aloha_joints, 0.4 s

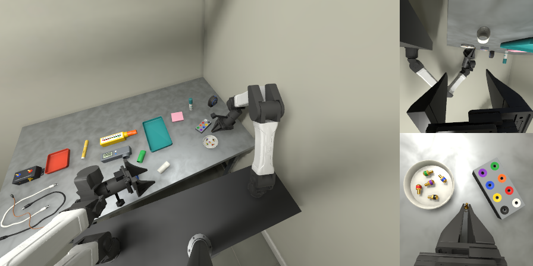R joints -13 40 99 45 61 80, 447 -265 14, 3 49 -87, 100 -7 0, 8. L joints 10 -25 167 -17 33 -19, 259 127 104, 28 -91 -31, 91 36 -20, 75. Camera 21 -24 695, 53 -19 -83, -34 -94 0
[0.173, -0.430, 2.919, -0.293, 0.569, -0.332, 1.00, -0.224, 0.700, 1.735, 0.793, 1.066, 1.394, 0.11]

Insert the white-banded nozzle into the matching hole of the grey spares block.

[0.173, -0.430, 2.919, -0.293, 0.569, -0.332, 1.00, -0.226, 0.702, 1.740, 0.778, 1.049, 1.397, 0.31]
